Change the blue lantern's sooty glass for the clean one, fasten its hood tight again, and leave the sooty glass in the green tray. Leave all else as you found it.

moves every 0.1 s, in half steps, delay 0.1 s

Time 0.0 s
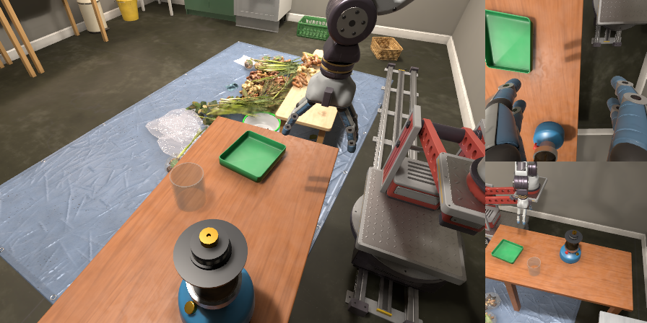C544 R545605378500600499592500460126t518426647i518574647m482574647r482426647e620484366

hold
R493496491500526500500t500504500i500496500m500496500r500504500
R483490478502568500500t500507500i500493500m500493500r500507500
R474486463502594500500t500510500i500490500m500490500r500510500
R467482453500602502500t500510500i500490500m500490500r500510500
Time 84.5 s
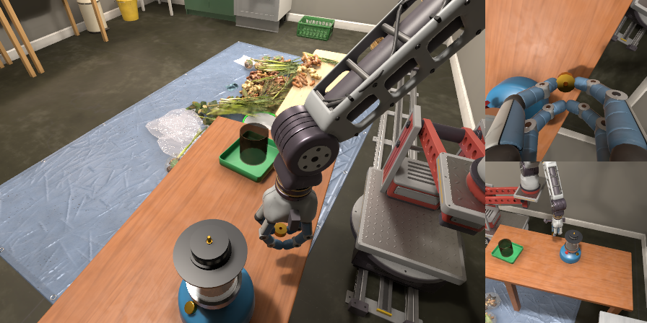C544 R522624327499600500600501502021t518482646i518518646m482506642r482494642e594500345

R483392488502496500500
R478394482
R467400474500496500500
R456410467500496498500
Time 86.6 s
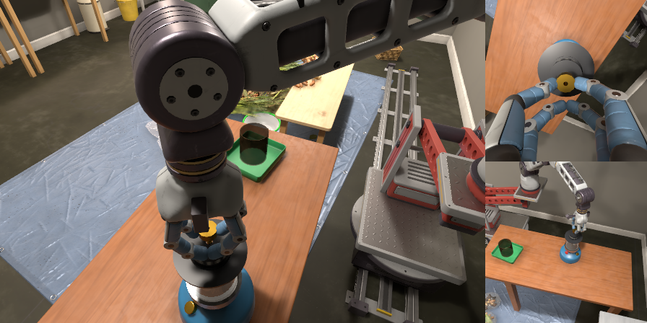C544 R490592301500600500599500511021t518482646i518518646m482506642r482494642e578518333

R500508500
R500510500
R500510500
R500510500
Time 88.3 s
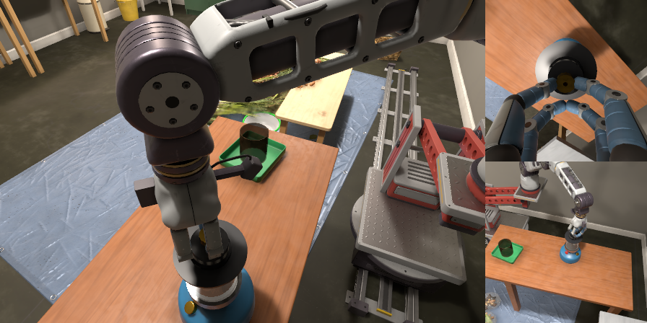C544 R484595305500600500521500402020t518482647i518518646m482506642r482494642e574523334

R506502517500622500500
R510500515500622502500
R514502513500622502500
R517502510498624502500
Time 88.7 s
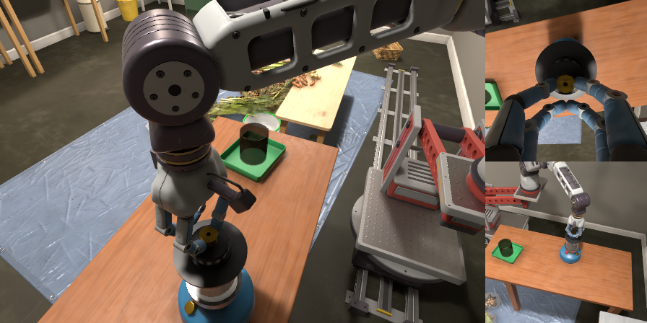C544 R486595309500600500429500430020t518481647i518518646m482506642r482494642e576519336

R519502506498624500500
R518500500500622500500
R520502496500622500500
R519502492500622502500
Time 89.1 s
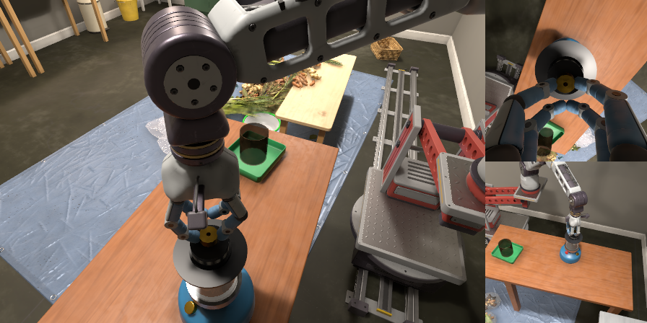C544 R489595311501600500400501501020t518481647i518518646m482506642r482494642e578516337

R517500488500622502500
R514502484500624502500
R510502481500624502500
R506502479498622502500
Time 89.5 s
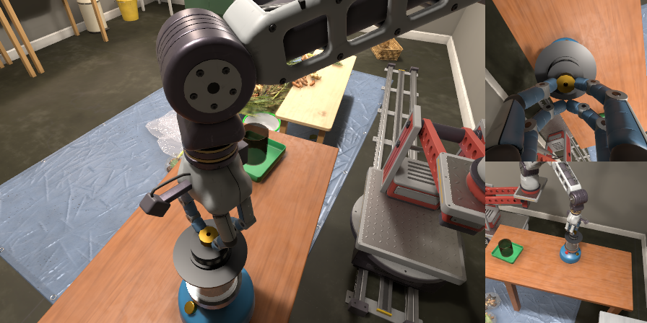C544 R493595309500600500439500579020t518482646i518518646m482506642r482494642e581513336

R502502480498622502500
R498500480500622502500
R494502481500622500500t501509496i499487495m500496498r500504498
R490502481500622500500t500503499i500495499m500499500r500501500
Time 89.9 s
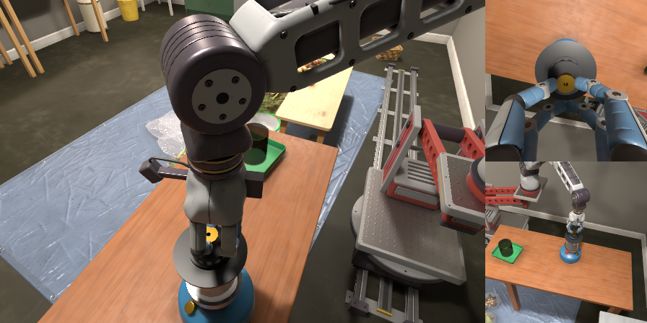C544 R493595304500600500534500594021t518482646i518518646m482506642r482494642e581514334

R486502485500616502500t500499500i500499500m500501500r500499500
R491502493500574502500i500501500
Rt500499500m500501500r500499500
R500502500500504500500t500499500m500501500r500499500
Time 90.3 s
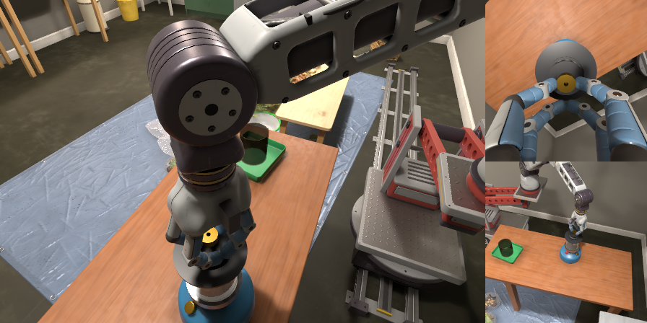C544 R492595302500600500584500554024t518480647i518520647m482507642r482492642e580516333

R500500500t500497500i500502500m500503500r500497500
Rt500494500i500506500m500510502r500490502
Rm500513503r500488503
R502500502500484500500t500498500i500503500m500512503r500488503
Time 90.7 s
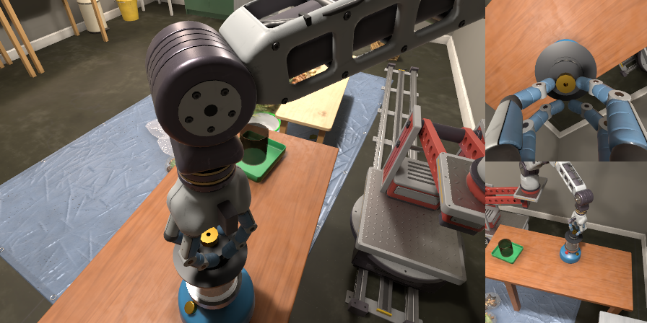C544 R491595302500600500585500552032t518476647i518524647m482513643r482487643e580516333

R507500505500440498500m500509502r500492502
R509500511500400498500i500499500
R510498517500382500500m500503501r500497501
R508498519500378500500
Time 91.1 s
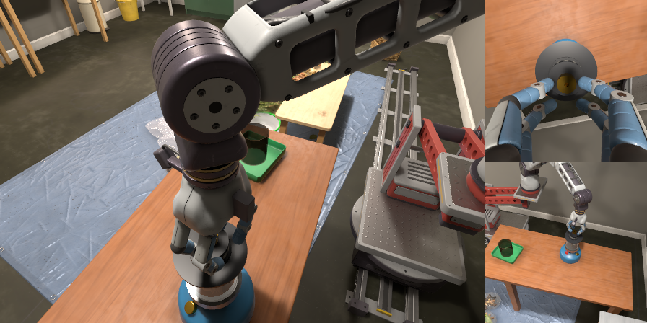C544 R493595304500600500539500592034t518475647i518525647m482523646r482477646e581514334

R502498520500376498500
R496500519502376498500
R494500517500378500500
R490500515500378500500
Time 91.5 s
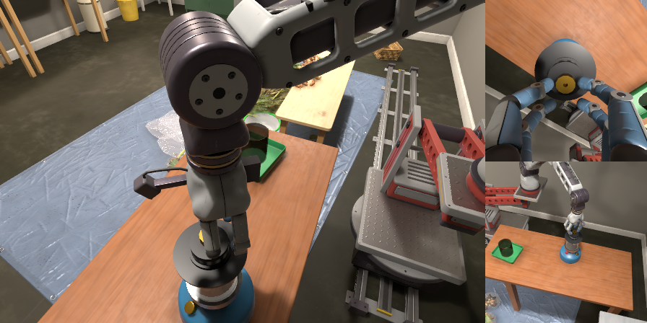C544 R493595308500600500452500588034t518475647i518525647m482524646r482476646e581513336

R486500516500378498500
R483500512502378498500
R483500508502378498500
R482498502500376500500
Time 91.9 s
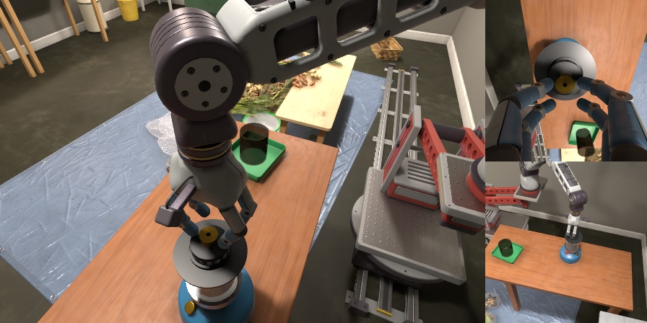C544 R490595310500600500404500528034t518475647i518525647m482524646r482476646e579515337

R482500498500376500500
R483500494500378498500
R483500490502378498500
R484500486500378500500
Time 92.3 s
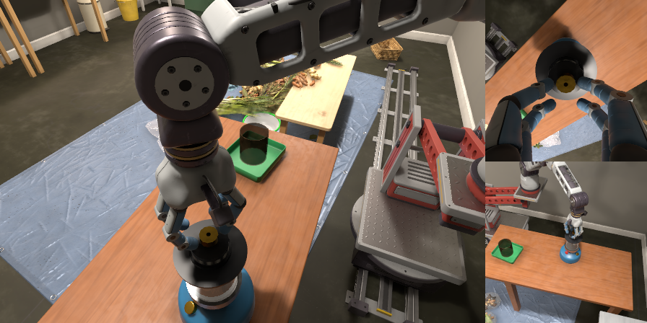C544 R486595309500600500425500433034t518475647i518525647m482524646r482476646e576520336

R490500483500378500500
R494500483500378500500
R498500482502376498500
R502500482502376498500
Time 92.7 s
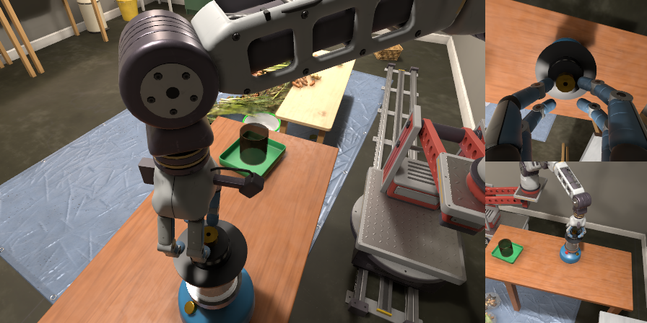C544 R484595306500600500495500400034t518475647i518525647m482524646r482476646e575522335

R506498481500378500500
R510498485500378500500
R513500486500378498500
R515500490500378498500t501503500i500498500m500498500r500502500
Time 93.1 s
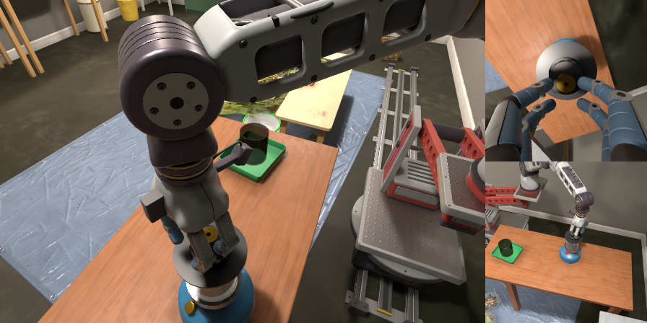C544 R486595302500600500582500443034t518475647i518525647m482524646r482476646e575522333

R517500494500378500500t501506500i500494500m500494500r500506500
R518498498500392500500t500509500i500491500m500491500r500509500
R510500501502436500500t500505500i500495500m500495500r500505500
Rt500501500i500500499m500495500r500505500
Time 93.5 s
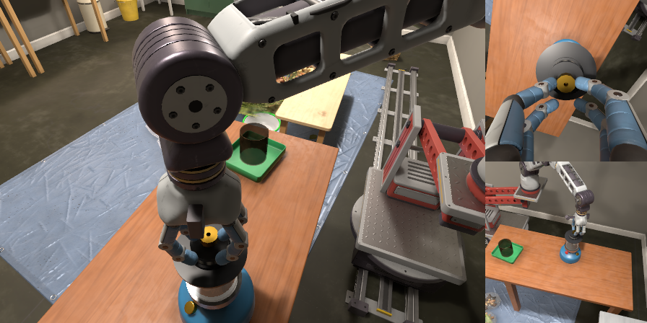C544 R489594302500600500599500511023t518481647i518520647m482517647r482483647e578518333

R500502500500498500500t500503499i500496499m500498499r500502499
Rt500508497i500488496m500491497r500509497
R498500500500516500500t500513496i500481494m500486494r500514494
R490500501500560500500t500514494i500480492m500485493r500515493
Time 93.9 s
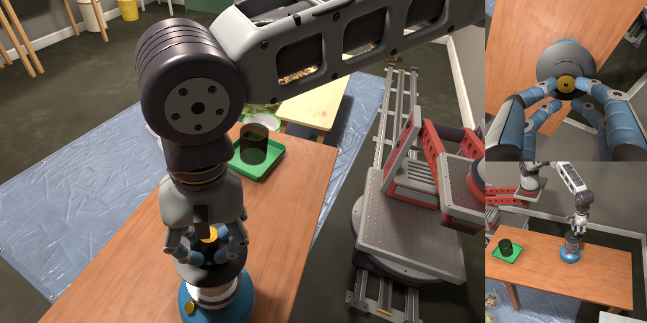C544 R489595302500600500599500511022t519482647i518520647m482512645r482488645e578518333

R484500502500600500500t500514494i500480492m500489495r500511495
R483500506498620502500m500493497r500507497
R483500510498622502500t500514495
R485500514500622502500
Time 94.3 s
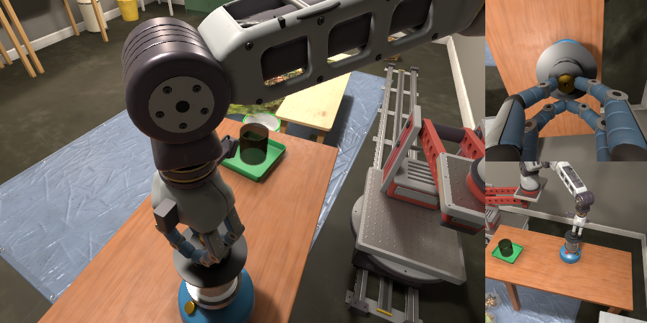C544 R486595303500600500575500434021t518483646i518519646m482506642r482494642e575522333

R490500515500622500500
R492500517500624500500
R496500519500624502500
R500500518500622502500
